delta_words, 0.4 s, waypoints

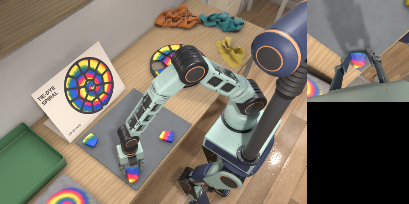R -90 1186 525, -1 100 0, 95 1 32, 60. Base. Camera 1224, 0 80 60, 100 0 0

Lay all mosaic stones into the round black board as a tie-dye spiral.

R up 6 close 4 B500500500
